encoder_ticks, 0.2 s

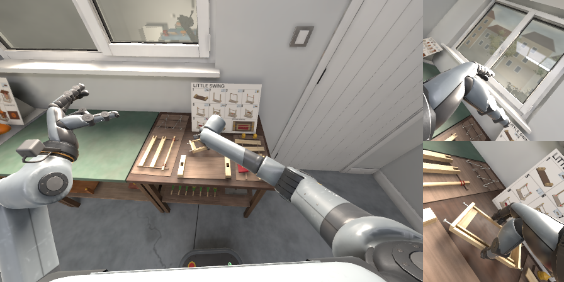R joints 45 17 -51 75 24 -62 39, 659 10 826, -4 -1 -100, 95 32 -4, 77, tips 17 2 124, 28 96 126, 6 95 125, -13 42 57. L joints -18 14 31 144 -132 34 -119, 473 293 1204, 84 -55 -1, -52 -80 -30, 96, tips 17 13 122, 29 -106 124, 6 -107 125, -13 -40 67. Torso joints 663. Base. Camera 129 -3 1416, 67 -3 -74, -4 -100 0
2557,2245,1467,2900,2326,1340,2487,77,17,2,124,28,96,126,6,95,125,-13,42,57,1844,2203,2406,3683,544,2430,696,96,17,13,122,29,-106,124,6,-107,125,-13,-40,67,663,0,0,2048

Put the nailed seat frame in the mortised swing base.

2564,2290,1470,2946,2457,1366,2301,62,17,18,124,28,92,127,6,82,123,-13,41,57,1844,2203,2406,3683,544,2430,696,96,17,13,122,29,-106,124,6,-107,125,-13,-40,67,663,0,0,2048
